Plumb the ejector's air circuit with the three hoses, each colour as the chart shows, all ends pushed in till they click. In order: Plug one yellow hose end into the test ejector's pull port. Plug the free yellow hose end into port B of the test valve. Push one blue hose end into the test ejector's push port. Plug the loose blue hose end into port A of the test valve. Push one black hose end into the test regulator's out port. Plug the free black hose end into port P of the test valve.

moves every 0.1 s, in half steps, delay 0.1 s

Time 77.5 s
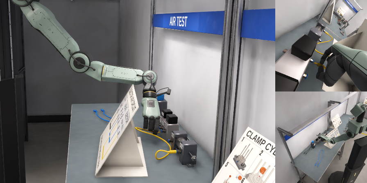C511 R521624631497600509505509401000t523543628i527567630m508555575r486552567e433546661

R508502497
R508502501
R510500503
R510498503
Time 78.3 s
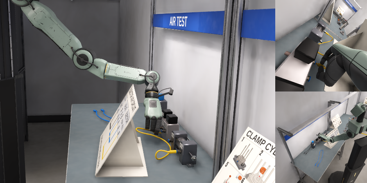C511 R524624631497600509503509400000t523543628i526567630m508554576r486552567e437542661

Rt503515493i499484489
Rt504511495i501489492m500500499
R500498500t503508497i501491494
R504498502
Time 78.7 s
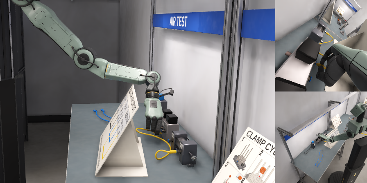C511 R524625631497600508503509400000t523543628i526567630m508554576r486552567e438541661

R506498502
R506500502m500500501
hold
hold
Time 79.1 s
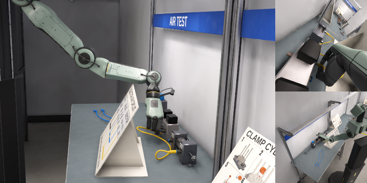C511 R525624631497600508503509400000t524542629i525567630m508554575r486552567e439540661

hold
hold
hold
R484498495
R471500492
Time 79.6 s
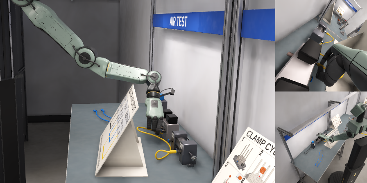C511 R525624631497600508503509400000t524542629i525567630m508554576r486552567e439540661

R476502494t501510495i502490493
Rt501510496i502490494
R500500500t501509496i502491494
hold
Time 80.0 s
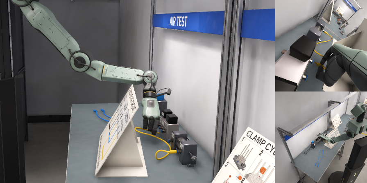C511 R521624630497600509503509400000t524542629i525567630m508554576r486552567e434545661

hold
hold
hold
hold
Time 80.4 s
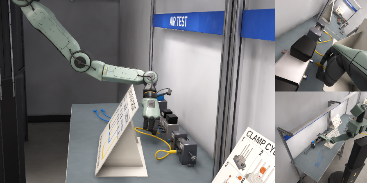C511 R521624631497600508503509400000t524542629i525567630m508554576r486552567e434545661

hold
R502496502500498500500
R504492504500494500500
R504492504500494498500
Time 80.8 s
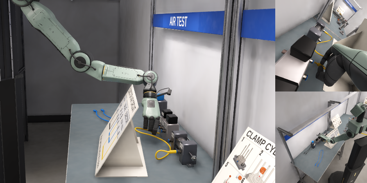C511 R521624631497600508504509400000t524542629i525567630m508554576r486552567e434545661

R504494504500496498500
R506496502
R510498503500498500500
R510500503
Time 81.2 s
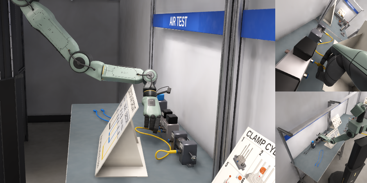C511 R522623631497600508507508401000t524542629i525567630m508554576r486552567e433546661

R508500501
R506500500
Rt501511495i502488492
Rt502514494i503486491
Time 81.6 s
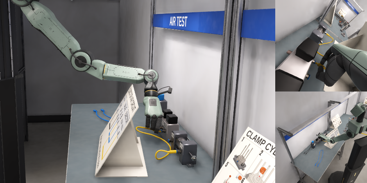C511 R523623632497600508508508401000t524542629i525567630m508554576r486552567e435544661

Rt502516492i504484489
Rt503518491i504482488
Rt503519490i505481486
Rt503521489i505479485
